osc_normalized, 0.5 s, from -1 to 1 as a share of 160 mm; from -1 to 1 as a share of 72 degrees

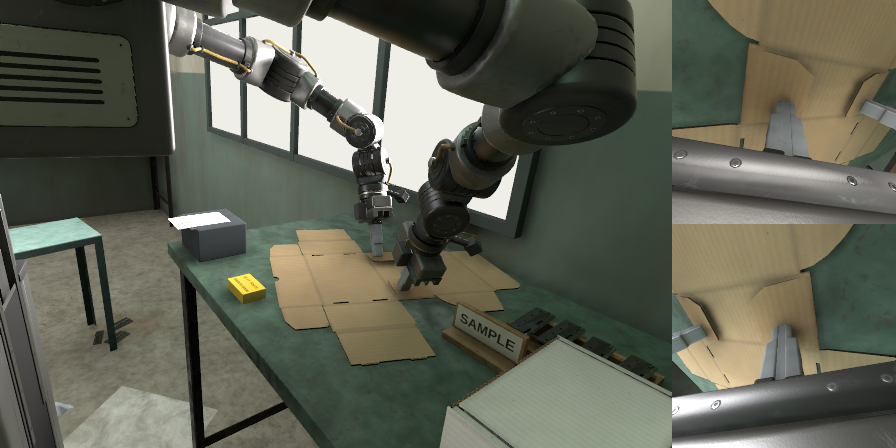R 543 -23 20, 10 45 -89, -19 -87 -46, 0. L 576 129 21, -9 -45 -89, -19 -87 46, 0. Base. Camera 96 -570 372, 44 84 -33, 89 -45 6

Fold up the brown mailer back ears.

[-0.079, -0.152, 0.368, -0.065, 0.010, -0.001, 1.00, 0.006, 0.203, 0.363, 0.061, -0.013, 0.000, 0.99, 0.000, 0.000, 0.000]
